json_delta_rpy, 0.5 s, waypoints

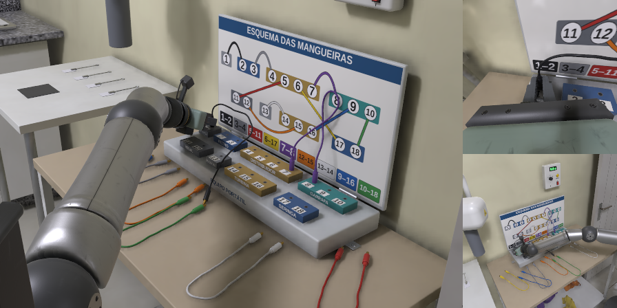R 929 -101 84, 75 -51 -41, -56 -83 0, 10. Base. Camera -427 -232 639, 90 5 -43, 6 -100 1

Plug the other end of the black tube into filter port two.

{"arm": {"position": {"x": -5.6, "y": 2.9, "z": 5.5}, "grip": 0.26}, "base": {"forward": -0.1, "left": 0.0, "turn_left": 0.0}}
